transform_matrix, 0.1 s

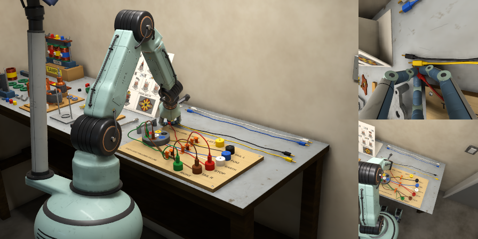R 520 135 17, 47 42 -78, -57 -53 -62, 6, tips 0 -9 145, 11 4 147, -12 4 146. Base. Camera -943 -977 782, 75 54 -38, 57 -82 -5
matrix: 0.674 -0.573 0.466 0.520 -0.739 -0.531 0.416 0.135 0.009 -0.625 -0.781 0.017; gripper: 0.006; thumb: 0.000 -0.009 0.145; index: 0.011 0.004 0.147; middle: -0.012 0.004 0.146
base: 0.000 0.000 0.000

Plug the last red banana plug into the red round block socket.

matrix: 0.677 -0.573 0.461 0.519 -0.736 -0.532 0.420 0.135 0.005 -0.623 -0.782 0.020; gripper: 0.000; thumb: 0.000 -0.001 0.141; index: -0.005 -0.002 0.138; middle: 0.004 -0.002 0.138
